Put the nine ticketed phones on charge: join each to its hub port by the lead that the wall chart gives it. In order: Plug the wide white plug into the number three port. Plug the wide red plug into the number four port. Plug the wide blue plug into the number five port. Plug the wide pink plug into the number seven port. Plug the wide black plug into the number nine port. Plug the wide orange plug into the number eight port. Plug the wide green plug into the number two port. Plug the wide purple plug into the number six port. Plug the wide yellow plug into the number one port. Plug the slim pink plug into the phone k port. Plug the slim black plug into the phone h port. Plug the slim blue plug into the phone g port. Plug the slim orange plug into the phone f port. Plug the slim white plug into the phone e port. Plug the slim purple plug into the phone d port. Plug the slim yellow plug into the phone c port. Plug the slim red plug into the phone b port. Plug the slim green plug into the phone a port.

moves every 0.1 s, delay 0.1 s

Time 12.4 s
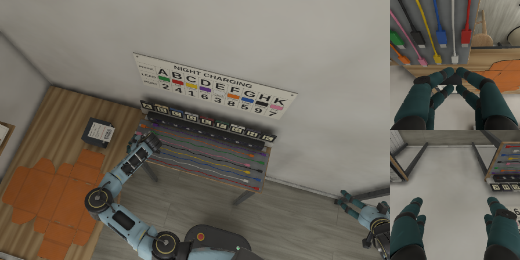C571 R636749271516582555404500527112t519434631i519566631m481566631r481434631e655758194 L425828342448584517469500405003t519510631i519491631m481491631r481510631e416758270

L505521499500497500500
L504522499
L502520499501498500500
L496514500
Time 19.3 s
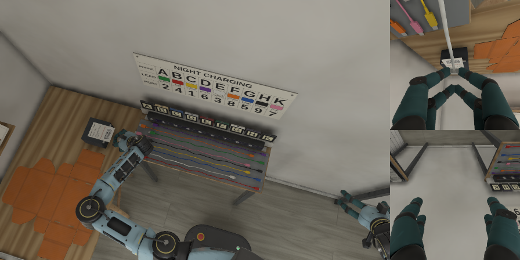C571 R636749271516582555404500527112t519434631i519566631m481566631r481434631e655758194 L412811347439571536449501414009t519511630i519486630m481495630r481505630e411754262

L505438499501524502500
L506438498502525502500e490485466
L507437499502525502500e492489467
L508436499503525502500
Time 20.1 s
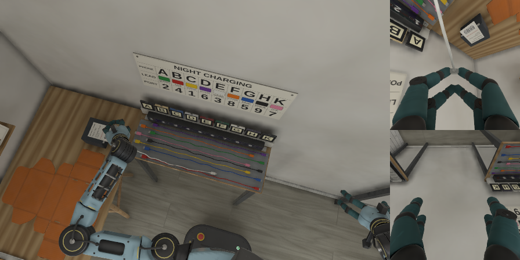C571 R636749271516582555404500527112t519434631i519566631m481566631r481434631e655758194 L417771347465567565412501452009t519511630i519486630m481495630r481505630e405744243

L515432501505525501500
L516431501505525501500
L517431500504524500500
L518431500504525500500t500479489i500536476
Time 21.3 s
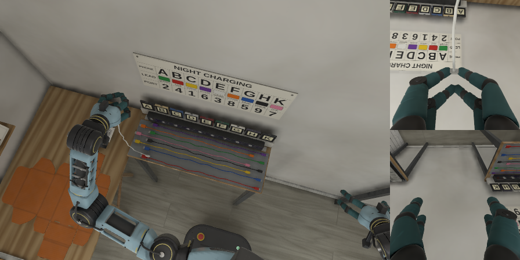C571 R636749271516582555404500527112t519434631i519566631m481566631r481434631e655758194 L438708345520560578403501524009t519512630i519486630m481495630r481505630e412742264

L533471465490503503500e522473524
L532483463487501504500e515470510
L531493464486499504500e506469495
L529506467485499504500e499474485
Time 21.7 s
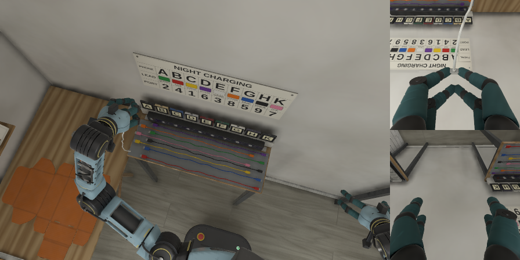C571 R636749271516582555404500527112t519434631i519566631m481566631r481434631e655758194 L449700335521569570404500529009t519512630i519486630m481495630r481505630e420734273

L526518471486499504500e494483482
L524532477487499503500e491496484
L522545484488499503500e489509488
L520557490490499502500e487519489
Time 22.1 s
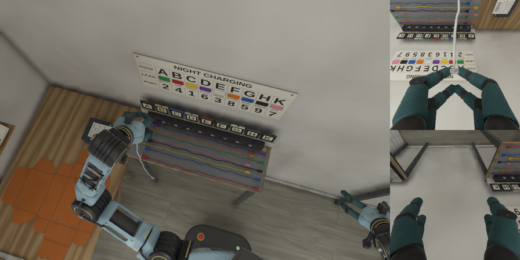C571 R636749271516582555404500527112t519434631i519566631m481566631r481434631e655758194 L457704326517578561404499528009t519512630i519486630m481495630r481505630e418728269

L517566495491500502500
L513571499492500501500
L510573501493500501500
L507574503
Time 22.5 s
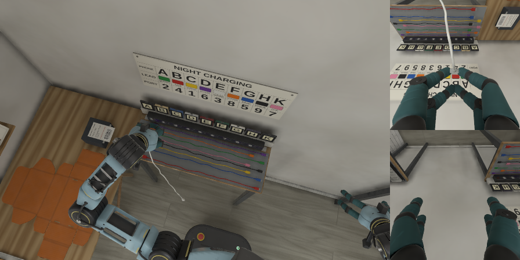C571 R636749271515582555404500527112t519434631i519566631m481566631r481434631e655758194 L463723324515583553404499527009t519512630i519486630m481495630r481505630e414734265

L505574504496500500500
L504573506
L503572508
L503572509500500499500
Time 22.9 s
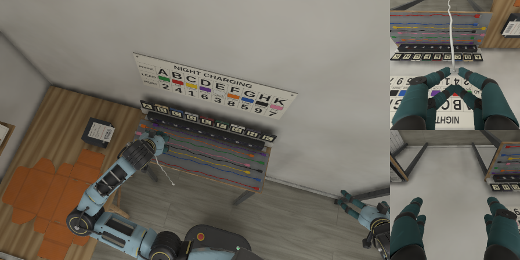C571 R636749271515582555404500527112t519434631i519566631m481566631r481434631e655758194 L465749326514586550404500527009t519512630i519486630m481495630r481505630e410744259

L503572509
L503572509501500499500t500480490i500536475
L503572510502500500500
L503572510
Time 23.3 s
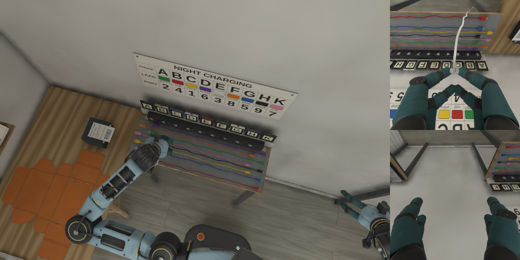C571 R636749271515582555404500527112t519434631i519566631m481566631r481434631e655758194 L466772330514585550404500527009t519512630i519486630m481495630r481505630e407749252

L503572510502500499500
L504570511503500499500
L504568513505500498500
L505564517507500498500
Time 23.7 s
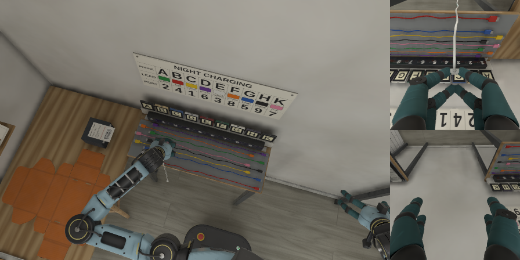C571 R636749271516582555404500527112t519434631i519566631m481566631r481434631e655758194 L467794335515584552404500527009t519512630i519486630m481495630r481505630e407751250

L506560522511500497500
L508555528515500496500
L509550532518500495500
L510546533520500494500
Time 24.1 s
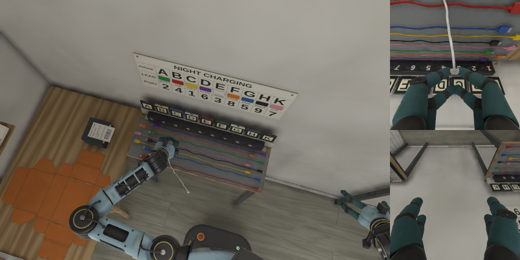C571 R636749271516582555404500527112t519434631i519566631m481566631r481434631e655758194 L469813343517577562404500526009t519512630i519486630m481495630r481505630e408751255

L511544533520501494500e515507536
L511539529518501494500
L511533525516502495500
L508524518512502496500
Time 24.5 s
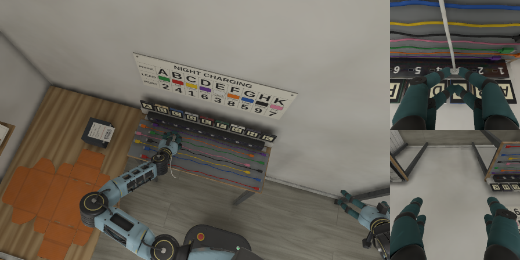C571 R636749271516582555404500527112t519434631i519566631m481566631r481434631e655758194 L472826355521561576403500526009t519512630i519487630m481495630r481505630e413754265

L506517511508501497500
L504510506
L502505502
L501502500501500500500
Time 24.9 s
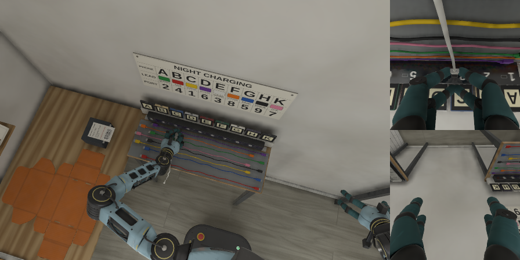C571 R636749271516582555404500527112t519434631i519566631m481566631r481434631e655758194 L474831359523554581404501527009t519512630i519487630m481495630r481505630e416757271

hold
hold
hold
hold
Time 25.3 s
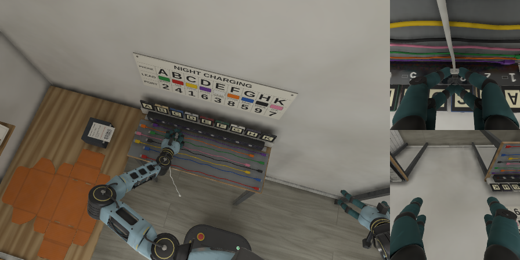C571 R636749271516582555404500527112t519434631i519566631m481566631r481434631e655758194 L475831359523553581404500527009t519512630i519487630m481495630r481505630e417757272

hold
hold
hold
hold
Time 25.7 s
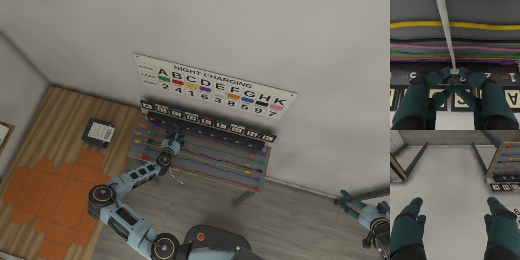C571 R636749271516582555404500527112t519434631i519566631m481566631r481434631e655758194 L475831359523553581404500527009t519512630i519487630m481495630r481505630e417757272

hold
hold
L500498502
L501496505499500501500
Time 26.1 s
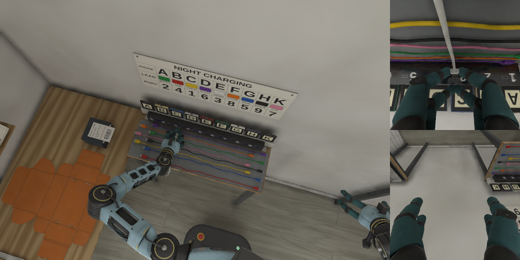C571 R636749271516582555404500527112t519434631i519566631m481566631r481434631e655758194 L475831359523553581404500527009t519512630i519487630m481495630r481505630e417757272

L502495509
L503494512498500502500
L503495511
L503495510
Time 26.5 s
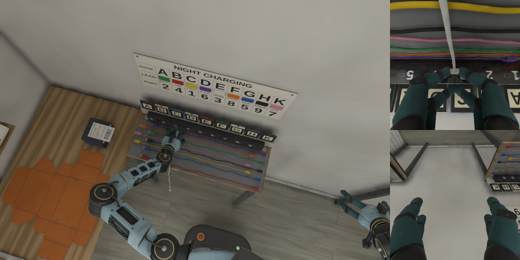C571 R636749271516582555404500527112t519434631i519566631m481566631r481434631e655758194 L475830362523554581404500527009t519512630i519487630m481495630r481505630e418757273

L502497508
L502498507
L502499507
L502499507
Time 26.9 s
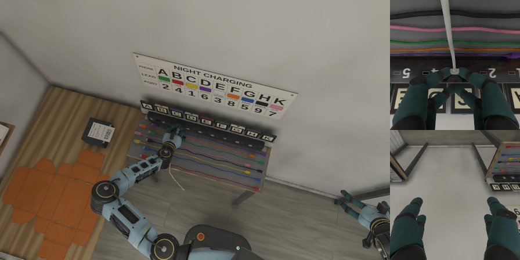C571 R636749271516582555404500527112t519434631i519566631m481566631r481434631e655758194 L476829365522555580404499527009t519512630i519487630m481495630r481505630e419756275

L502499507
L502499507
L502500508
L502500508
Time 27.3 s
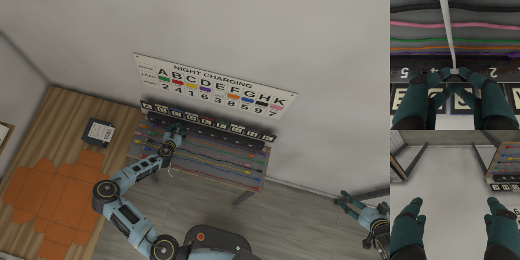C571 R636749270516582555404500527112t519434631i519566631m481566631r481434631e655758194 L476829366522556580404499527009t519512630i519487630m481495630r481505630e420756276

L502499508
L502499508
L502499509
L502500509
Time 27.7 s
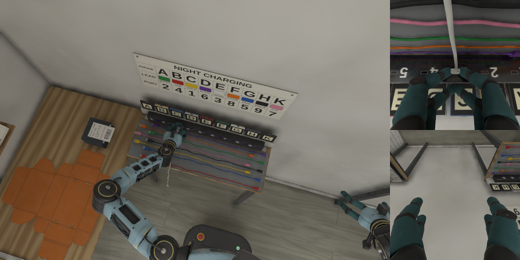C571 R636749270516582555404500527112t519434631i519566631m481566631r481434631e655758194 L477829367522556580404499527009t519513630i519488629m481495630r481505630e421756277

L502500509
L502500507
hold
hold
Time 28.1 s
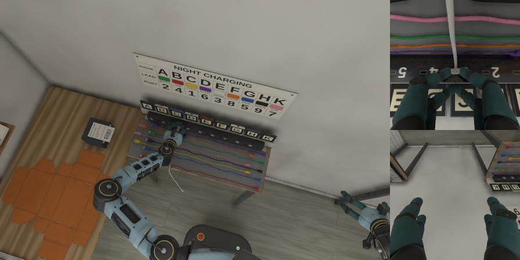C571 R636749270516582555404500527112t519434631i519566631m481566631r481434631e655758194 L477829367522556580404499527009t519513630i519488629m481495630r481505630e421756278

hold
hold
L501499507
hold
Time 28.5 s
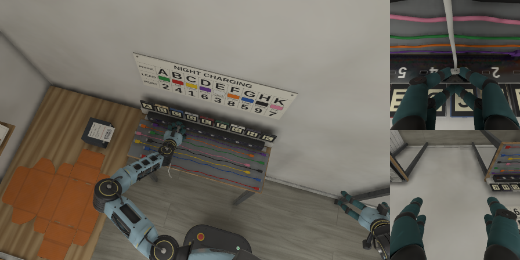C571 R636749270516582555404500527112t519434631i519566631m481566631r481434631e655758194 L477829368522556580404499527009t519513630i519488629m481495630r481505630e421756278

L500499505
L500499503
L500500501
L499500500
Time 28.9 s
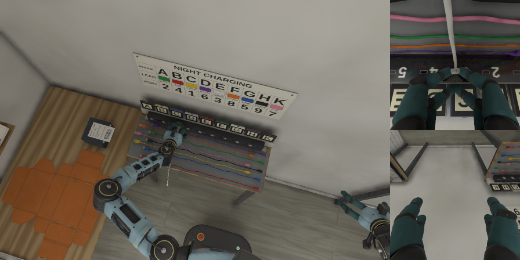C571 R636749270516582555404500527112t519434631i519566631m481566631r481434631e655758194 L477829367522556580404499527009t519513630i519488629m481495630r481505630e421756278

hold
Lt500485494i500524486m500522486r500478486
L500499500t500496499i500506498m500506498r500494498
Lt500502500i500499500m500498500r500502500
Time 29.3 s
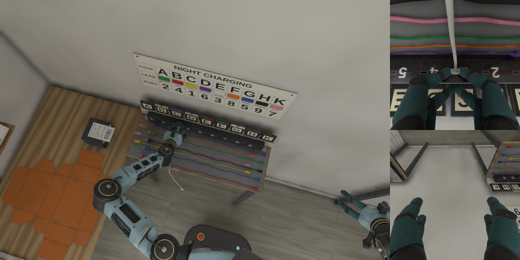C571 R636749271516582555404500527112t519434631i519566631m481566631r481434631e655758194 L477829367522556580404499527009t519513630i519488629m481495630r481505630e421756277

Lt500504500i500497500m500496500r500504500
Lt500507500i500494500m500491500r500509500
Lt500508500i500491501m500488500r500512500
Lt500504500i500491501m500489500
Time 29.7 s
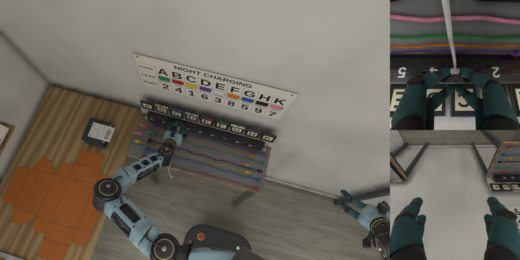C571 R636749271516582555404500527112t519434631i519566631m481566631r481434631e655758194 L477829368522555580404499527020t519518631i519483630m481489631r481511630e421757277

Li500497501r500508500
Li500501500m500496500
Li500503500
hold
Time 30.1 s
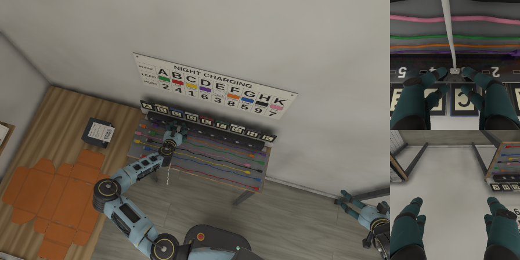C571 R636749271516582555404500527112t519434631i519566631m481566631r481434631e655758194 L477829367522555580404499527027t519521631i519478631m481480631r481520631e421757277

hold
Li500500501
hold
hold
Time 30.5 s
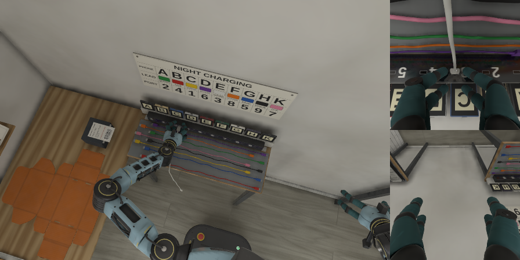C571 R636749271516582555404500527112t519434631i519566631m481566631r481434631e655758194 L477829367522555580404499527026t519521631i519480631m481480631r481521631e421757277

hold
hold
hold
hold
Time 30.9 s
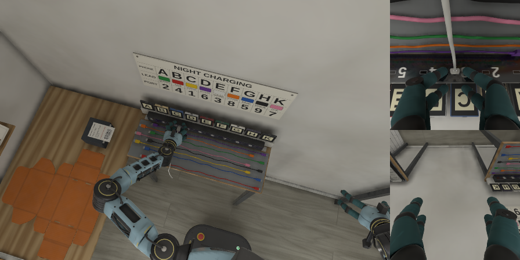C571 R636749271516582555404500527112t519434631i519566631m481566631r481434631e655758194 L477829367522555580404499527026t519521631i519479631m481480631r481521631e421757277

hold
hold
hold
hold
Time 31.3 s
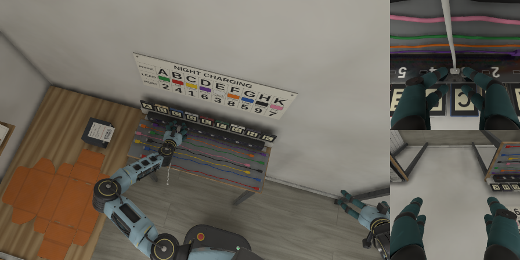C571 R636749271516582555404500527112t519434631i519566631m481566631r481434631e655758194 L477829367522555580404499527026t519521631i519479631m481480631r481521631e421757277

hold
hold
hold
hold
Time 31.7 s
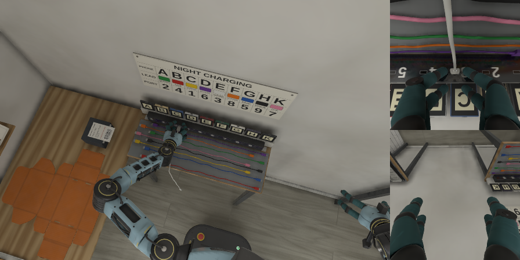C571 R636749271516582555404500527112t519434631i519566631m481566631r481434631e655758194 L477829367522555580404499527026t519521631i519479631m481480631r481521631e421757277

hold
hold
hold
hold
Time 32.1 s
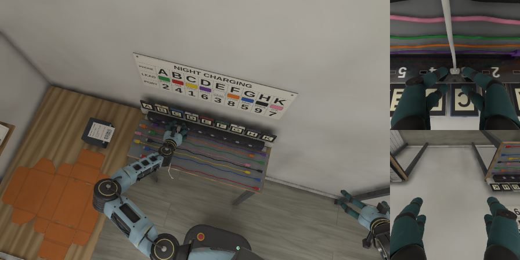C571 R636749271516582555404500527112t519434631i519566631m481566631r481434631e655758194 L477829367522555580404499527026t519521631i519479631m481480631r481521631e421757277

hold
hold
hold
hold
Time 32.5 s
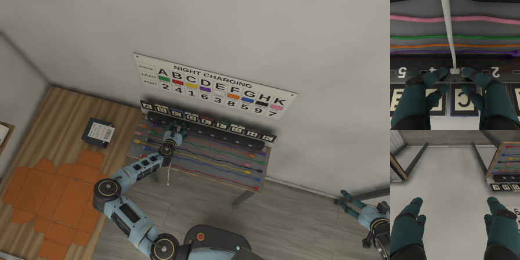C571 R636749271516582555404500527112t519434631i519566631m481566631r481434631e655758194 L477829367522555580404499527026t519521631i519479631m481480631r481521631e421757277

hold
hold
hold
hold
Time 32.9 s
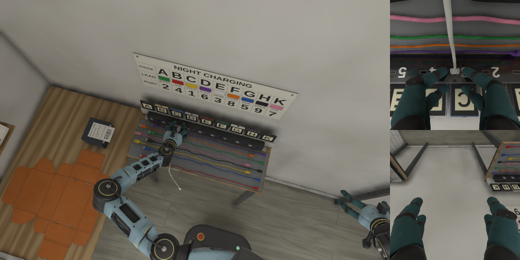C571 R636749271516582555404500527112t519434631i519566631m481566631r481434631e655758194 L477829367522555580404499527026t519521631i519479631m481480631r481521631e421757277

hold
hold
hold
hold
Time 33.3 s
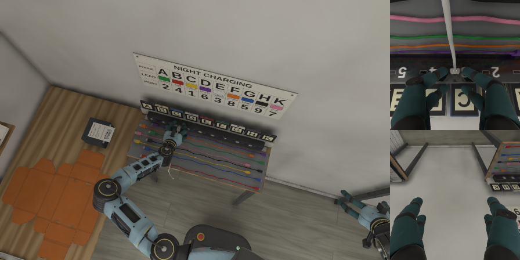C571 R636749271516582555404500527112t519434631i519566631m481566631r481434631e655758194 L477829367522555580404499527026t519521631i519479631m481480631r481521631e421757277

hold
hold
hold
hold
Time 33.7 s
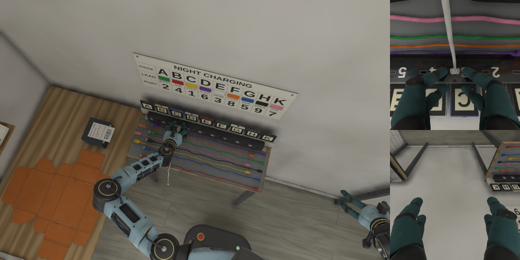C571 R636749271516582555404500527112t519434631i519566631m481566631r481434631e655758194 L477829367522555580404499527026t519521631i519479631m481480631r481521631e421757277

hold
hold
hold
hold
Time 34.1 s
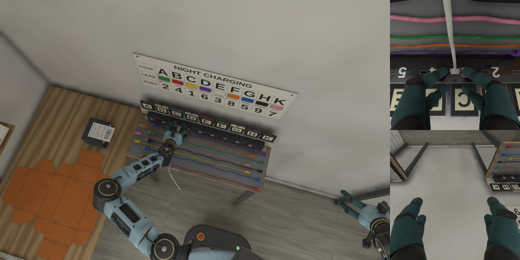C571 R636749271516582555404500527112t519434631i519566631m481566631r481434631e655758194 L477829367522555580404499527026t519521631i519479631m481480631r481521631e421757277

hold
hold
hold
hold
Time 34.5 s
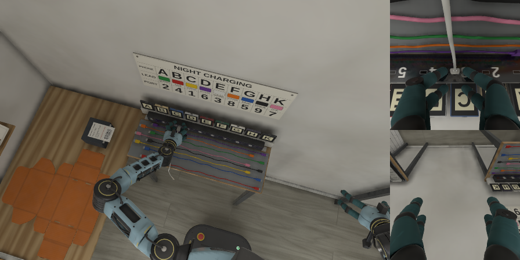C571 R636749271516582555404500527112t519434631i519566631m481566631r481434631e655758194 L477829367522555580404499527026t519521631i519479631m481480631r481521631e421757277

L499496497
L498492494
L495485488
L493479482499498500500
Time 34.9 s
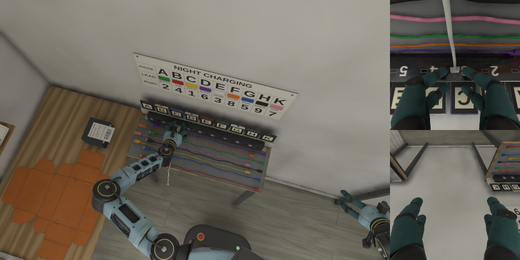C571 R636749271516582555404500527112t519434631i519566631m481566631r481434631e655758194 L477829367522555580404499527026t519521631i519479631m481480631r481521631e420756276

L489474476497495500500
L486472472495490500500
L483474470493486500500
L480478470492482500500t500496501i500506500m500504501r500496501
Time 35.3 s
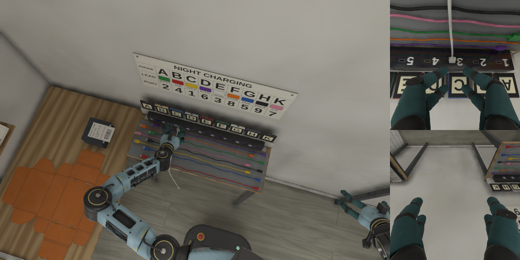C571 R636749271515582555404500527112t519434631i519566631m481566631r481434631e655758194 L473820359517558580402500521026t519521631i519479631m481480631r481521631e415753269

L480485473492479500500
L480492477492477499500t499496500m500504500r500496500
L481499482493476498500t499494500i500506500m500506500r500495500
L482503485494476497500t500494500i500506500m500506500r500494500
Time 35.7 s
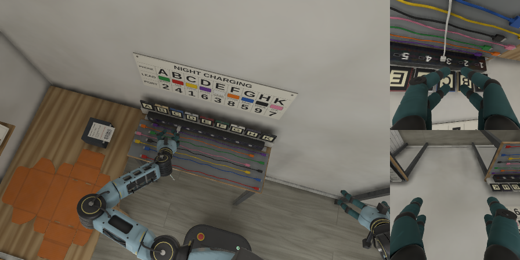C571 R636749271516582555404500527112t519434631i519566631m481566631r481434631e655758194 L466816351500565576400502498017t519517631i519485631m481483631r481517631e412752264

L482506487495476497500t500495500
L482507488495476497500t500496500m500504500r500495500
L482507488496475497500t500494497i500509496m500509496r500491496
L482507488495475497500t500499499i500502499m500502499r500499499
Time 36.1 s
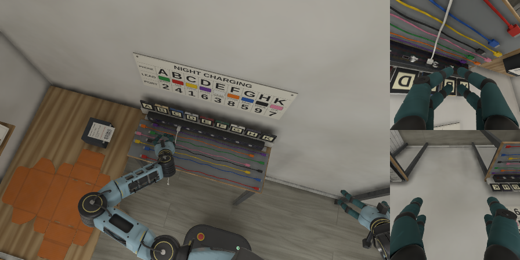C571 R636749271516582555404500527112t519434631i519566631m481566631r481434631e655758194 L460818347483569570404504473005t518511631i519490631m481489631r481511631e412752265

L483507488495475497500t500499500i500499500r500499500e507498514
L483507488495476497500i500497501m500498501e507497512
L483507488495476497500t500500501i500498501r500501501
L482507488495476497500m500499501
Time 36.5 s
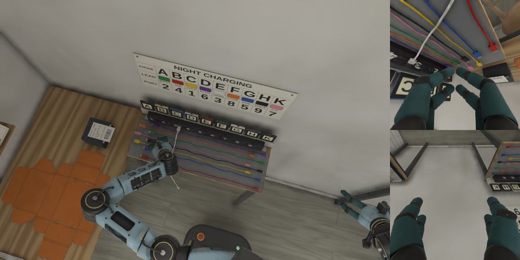C571 R636749271516582555404500527112t519434631i519566631m481566631r481434631e655758194 L454820343468574560415506448002t518509631i519491631m481491630r481509631e414752268

L482507488495476498500
L482507488495476498500
L482507489495476497500
L482506489496475497500
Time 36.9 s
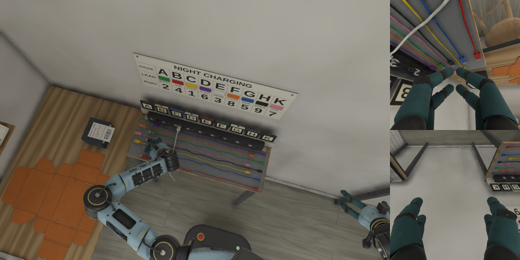C571 R636749271516582555404500527112t519434631i519566631m481566631r481434631e655758194 L448823340456578546432504427003t518509631i519491631m481490631r481510631e416752271

L482506489496475497500
L482506489496476497500
L483507489495477497500
L484506489495479497500
